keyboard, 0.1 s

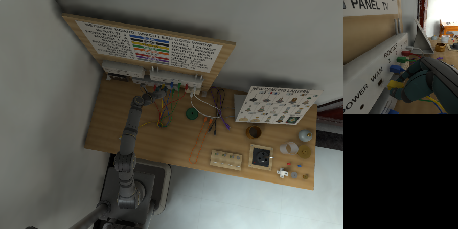R -38 1154 393, 14 65 75, 98 0 -18, 5, tips 13 27 104, 13 51 105, 6 38 53. Base. Camera 1356, 1 98 19, 100 -1 0

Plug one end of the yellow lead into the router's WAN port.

> w1 x5
